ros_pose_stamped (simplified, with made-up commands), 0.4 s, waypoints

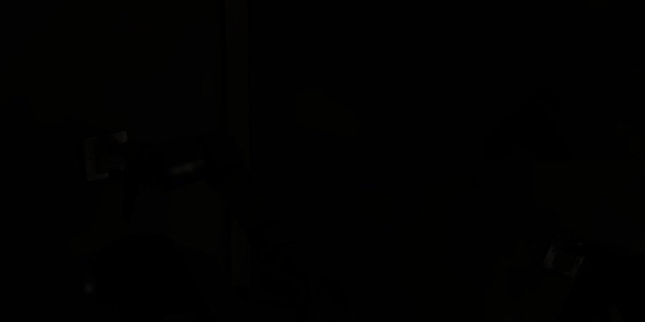R 636 -433 1206, 56 11 -82, 82 -23 53, 80, tips 15 -12 123, 29 130 110, 5 36 68, -10 28 69, -24 25 76. L 591 424 1339, 0 0 -100, -100 0 0, 96, tips 15 12 123, 26 -105 124, 5 -106 125, -16 -106 122, -40 -102 103. Camera -525 -2 1680, 82 -47 -33, -51 -86 -2
right_pose: {position: {x: 0.6364, y: -0.4330, z: 1.2064}, orientation: {x: 0.737, y: 0.606, z: 0.264, w: 0.140}}
right_gripper: {position: 0.0802}
right_thumb: {thumb_x: 0.0150, thumb_y: -0.0123, thumb_z: 0.1230}
right_index: {index_x: 0.0287, index_y: 0.1302, index_z: 0.1104}
right_middle: {middle_x: 0.0050, middle_y: 0.0358, middle_z: 0.0679}
right_ring: {ring_x: -0.0101, ring_y: 0.0279, ring_z: 0.0693}
right_little: {little_x: -0.0241, little_y: 0.0249, little_z: 0.0757}
left_pose: {position: {x: 0.5911, y: 0.4243, z: 1.3388}, orientation: {x: 0.707, y: -0.707, z: 0.000, w: 0.000}}
left_gripper: {position: 0.0960}
left_thumb: {thumb_x: 0.0150, thumb_y: 0.0119, thumb_z: 0.1231}
left_index: {index_x: 0.0259, index_y: -0.1054, index_z: 0.1244}
left_middle: {middle_x: 0.0050, middle_y: -0.1062, middle_z: 0.1253}
left_ring: {ring_x: -0.0161, ring_y: -0.1063, ring_z: 0.1217}
left_little: {little_x: -0.0397, little_y: -0.1020, little_z: 0.1032}

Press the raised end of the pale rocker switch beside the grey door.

right_pose: {position: {x: 0.6199, y: -0.4324, z: 1.2062}, orientation: {x: 0.739, y: 0.608, z: 0.256, w: 0.134}}
right_gripper: {position: 0.0793}
right_thumb: {thumb_x: 0.0150, thumb_y: -0.0099, thumb_z: 0.1241}
right_index: {index_x: 0.0246, index_y: 0.0958, index_z: 0.1267}
right_middle: {middle_x: 0.0050, middle_y: 0.1026, middle_z: 0.1256}
right_ring: {ring_x: -0.0153, ring_y: 0.1010, ring_z: 0.1221}
right_little: {little_x: -0.0381, little_y: 0.0931, little_z: 0.1073}
left_pose: {position: {x: 0.5924, y: 0.4255, z: 1.3398}, orientation: {x: 0.707, y: -0.707, z: 0.000, w: 0.000}}
